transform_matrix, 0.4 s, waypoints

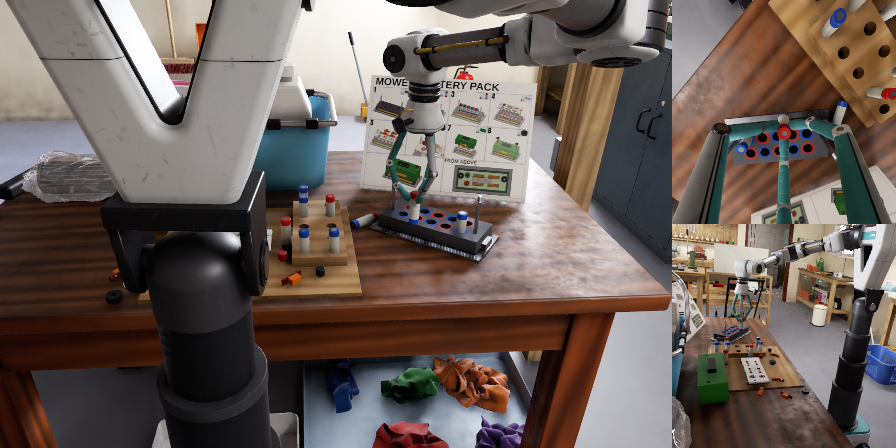R 566 -291 118, -1 1 -100, 93 37 0, 15, tips 0 -13 198, 12 7 199, -12 7 199. Base. Camera -447 -154 596, 88 2 -47, 3 -100 0
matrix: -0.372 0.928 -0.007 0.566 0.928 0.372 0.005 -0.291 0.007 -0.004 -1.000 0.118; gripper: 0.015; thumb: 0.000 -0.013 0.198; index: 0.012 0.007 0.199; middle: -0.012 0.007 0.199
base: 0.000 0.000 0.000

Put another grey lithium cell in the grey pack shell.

matrix: -0.273 0.962 -0.002 0.577 0.962 0.273 -0.004 -0.362 -0.003 -0.003 -1.000 0.111; gripper: 0.000; thumb: 0.000 0.004 0.192; index: -0.013 -0.008 0.187; middle: 0.013 -0.008 0.187
